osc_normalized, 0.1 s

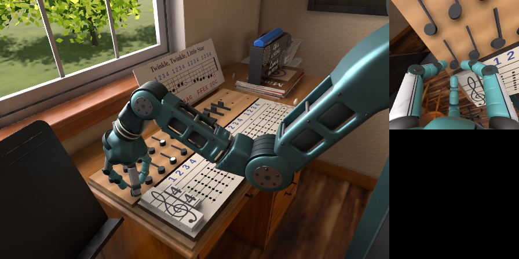R 522 -203 57, 0 0 -100, -97 25 0, 33, tips 0 -25 153, 21 12 153, -21 12 152. Base. Camera 432 315 528, -11 -84 -53, -99 15 -3

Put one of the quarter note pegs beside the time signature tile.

[0.000, 0.000, -0.023, 0.000, 0.001, -0.007, 0.61, 0.000, 0.027, -0.001, -0.018, -0.010, -0.001, 0.020, -0.013, -0.001, 0.000, 0.000, 0.000]
